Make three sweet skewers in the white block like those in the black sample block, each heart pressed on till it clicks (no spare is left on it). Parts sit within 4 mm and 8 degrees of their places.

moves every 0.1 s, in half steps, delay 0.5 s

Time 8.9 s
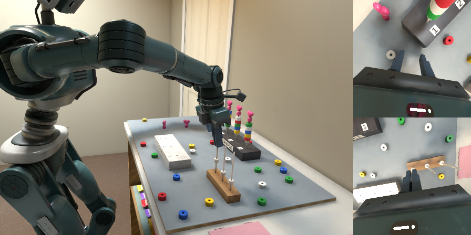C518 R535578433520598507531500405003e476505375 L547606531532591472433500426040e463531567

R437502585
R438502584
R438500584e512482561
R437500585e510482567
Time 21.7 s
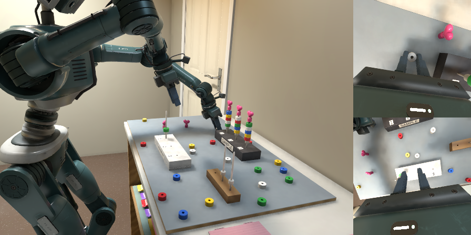C518 R505563475533594511532501405028e479491396 L555610543540591513531500405022e469526555

R557508410496500505500
R555508409495500506500
R555510409498500506500
R557510410499500504500e490518473
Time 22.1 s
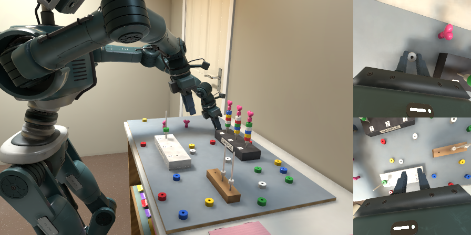C518 R518565454527596509531501405028e476495381 L555610543540591513531500405022e469526555

R553514415496500505500e493514482
R538520439
R522526464
R509516484
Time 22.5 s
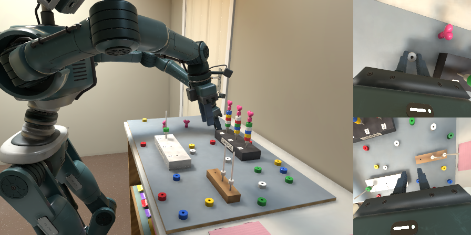C518 R531567434522597508532501405028e473500372 L555610543540591513531500405022e469526555

hold
hold
hold
L497482498
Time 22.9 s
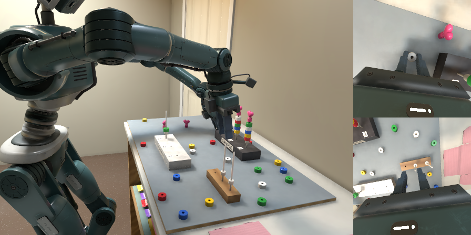C518 R539571421520598507532500405028e472504369 L555610543540591513531500405022e469526555

L489462494
R500500500 L468446479e485460534
L447440464e477450541
L436442452
L428450446
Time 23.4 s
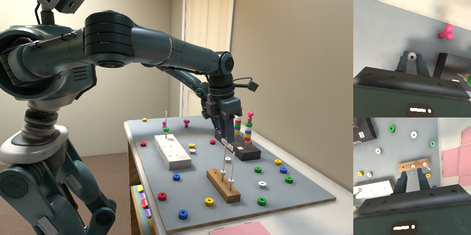C518 R540571420520598507532500405028e472504369 L555610543540591513531500405022e469525556

L424454444
L424456444
L424456444
L424456444
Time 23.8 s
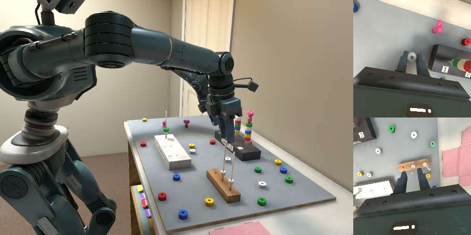C518 R540571420520598507532500405028e472504369 L547597537541590513531500405022e465514563

L424456444
L424456444e494458488
L424454444
L424456444
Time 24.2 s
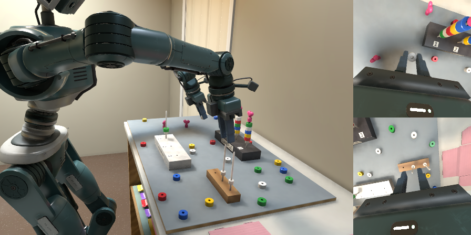C518 R540571420520598507532500405028e472504369 L530587524541590513531500405022e461505566

L424456444
L427456444
L427464444e503464462
L431476449e507468458
